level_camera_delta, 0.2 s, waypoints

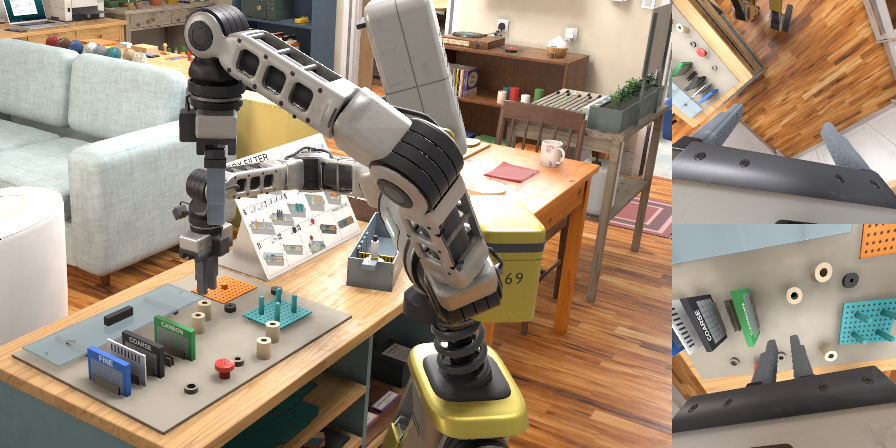R -223 738 1569, 0 100 0, 50 0 87, 19. L -135 366 1038, 0 100 0, 12 0 -99, 110. Base. Camera 878, 2 35 94, 100 -5 0

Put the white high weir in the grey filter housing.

R400510390500503500500 L500500500 B500500500
